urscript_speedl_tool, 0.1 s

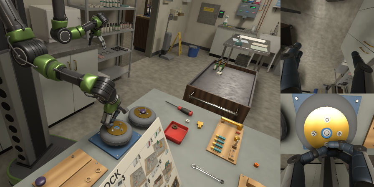R -72 573 667, -1 100 -1, -45 -1 -89, 0, tips 0 -8 128, 12 10 131, -12 4 128. L -309 454 1500, 7 99 12, -92 1 40, 126, tips 0 75 145, 12 -74 147, -12 -74 147. Base. Camera 648, 6 50 86, 99 -12 0

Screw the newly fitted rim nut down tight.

speedl(in_tool([-0.012, -0.008, -0.001, 0.00, -0.04, 2.10]), a=5) # right
rq_move(255) # right
set_thumb([0.000, 0.000, 0.000]) # right
set_index([0.000, 0.000, 0.000]) # right
set_middle([0.000, 0.000, 0.000]) # right
speedl(in_tool([0.000, 0.000, 0.000, 0.00, 0.00, 0.00]), a=5) # left
rq_move(0) # left
set_thumb([0.000, 0.000, 0.000]) # left
set_index([0.000, 0.000, 0.000]) # left
set_middle([0.000, 0.000, 0.000]) # left
set_base([0.000, 0.000, 0.00])
